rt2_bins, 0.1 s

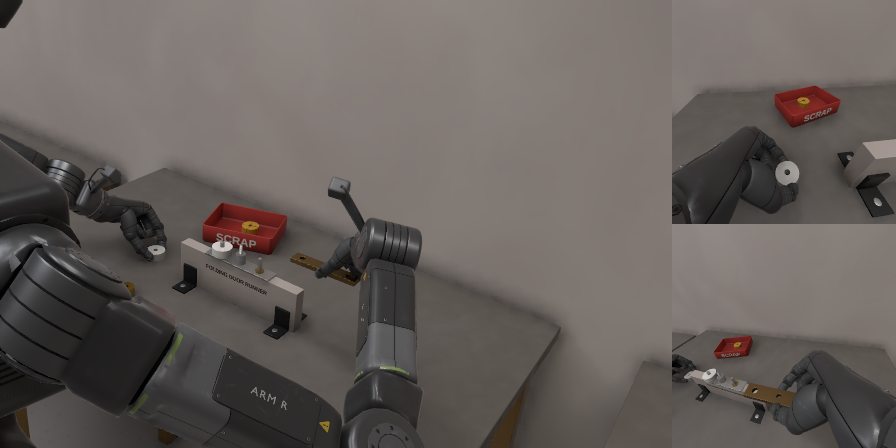R 511 -83 177, -15 65 -74, 97 22 0, 9, tips 15 29 124, 15 61 126, 6 45 63, -10 43 56, -22 41 51. L 474 342 16, 22 -54 -81, -92 -39 1, 16, tips 15 -25 124, 15 -67 125, 6 -44 66, -10 -41 58, -21 -41 53. Base. Camera -230 -751 787, 66 59 -47, 70 -70 10

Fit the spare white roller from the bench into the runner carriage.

0 128 128 128 128 128 128 255 128 128 128 128 128 128 128 128 128 128 128 128 128 128 128 128 128 129 128 128 128 253 128 128 128 128 128 128 128 128 128 128 128 128 128 128 128 128 128 128
